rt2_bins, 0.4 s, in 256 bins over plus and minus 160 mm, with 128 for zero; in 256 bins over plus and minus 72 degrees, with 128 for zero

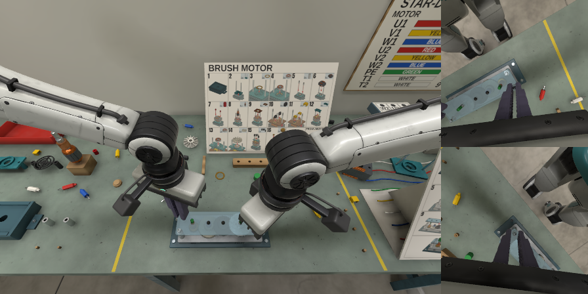R 302 -95 77, 0 0 -100, -65 76 0, 17. L 341 97 74, -1 1 -100, 35 94 0, 8. Base. Head 0 48. Camera 149 0 529, 67 0 -74, 0 -100 0

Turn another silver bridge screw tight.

0 128 128 128 128 128 154 255 128 128 128 128 128 81 210 128 128 128 128 128
